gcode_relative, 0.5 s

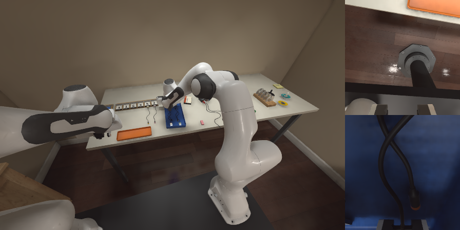R 770 -235 24, 27 -5 -96, 17 98 0, 17. L 395 203 204, 0 0 -100, 9 -100 0, 30. Camera -84 -23 720, 70 -20 -68, -28 -96 0

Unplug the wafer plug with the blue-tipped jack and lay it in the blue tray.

T1 G91 G1 X-0.3 Y-0.5 Z-2.2 A0.0 B0.0 C0.0 S0.1
